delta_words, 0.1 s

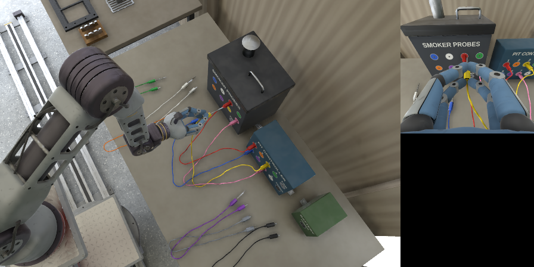R 7 964 395, 81 34 47, 50 -1 -86, 0, tips 18 -4 147, 18 7 148, -18 8 148, -18 -9 148. Base. Camera 1175, 0 95 32, 100 0 0

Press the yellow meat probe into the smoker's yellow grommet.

R left 4 down 20 away 41 ccw 2t500510495i500483492m500482492r500518492 B500500500
